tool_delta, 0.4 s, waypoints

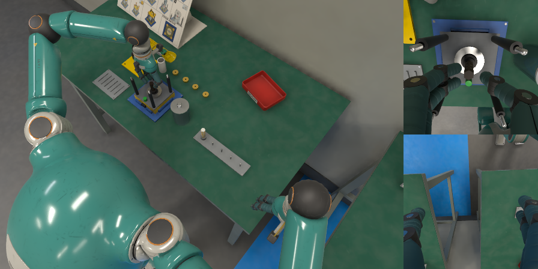R 184 764 138, 0 100 1, -76 -1 65, 126, tips 0 -75 146, 12 74 147, -12 74 147. L -206 856 658, 0 100 0, 74 0 -67, 26, tips 0 22 146, 12 -21 147, -12 -21 147. Base. Camera 968, -2 89 46, 100 2 0

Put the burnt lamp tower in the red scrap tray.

Ri500500500 L500500514500500500484t500491500i500509500m500509500 B500500500
